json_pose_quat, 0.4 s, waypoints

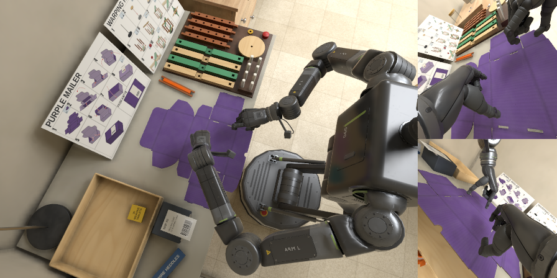R 379 -60 58, 39 19 -90, 81 39 43, 28, tips 16 17 107, 16 77 107, 6 43 74, -10 41 66, -22 39 59. L 500 50 56, 0 0 -100, -35 94 0, 62, tips 15 7 124, 15 -96 127, 6 -44 74, -10 -40 66, -21 -39 60. Base. Camera 400 316 999, 9 -30 -95, -95 -30 0
{"right": {"position": [0.379, -0.060, 0.058], "rotation": [0.118, 0.520, 0.825, 0.189], "gripper": 0.028, "thumb": [0.016, 0.017, 0.107], "index": [0.016, 0.077, 0.107], "middle": [0.006, 0.043, 0.074], "ring": [-0.010, 0.041, 0.066], "little": [-0.022, 0.039, 0.059]}, "left": {"position": [0.500, 0.050, 0.056], "rotation": [0.001, -0.177, 0.984, -0.001], "gripper": 0.062, "thumb": [0.015, 0.007, 0.124], "index": [0.015, -0.096, 0.127], "middle": [0.006, -0.044, 0.074], "ring": [-0.010, -0.040, 0.066], "little": [-0.021, -0.039, 0.060]}, "base": [0.000, 0.000, 0.000]}

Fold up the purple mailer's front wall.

{"right": {"position": [0.325, 0.018, 0.035], "rotation": [0.128, 0.478, 0.839, 0.225], "middle": [0.006, 0.043, 0.075], "little": [-0.021, 0.039, 0.059]}, "left": {"position": [0.499, 0.050, 0.056], "index": [0.015, -0.100, 0.125], "ring": [-0.010, -0.040, 0.067]}}
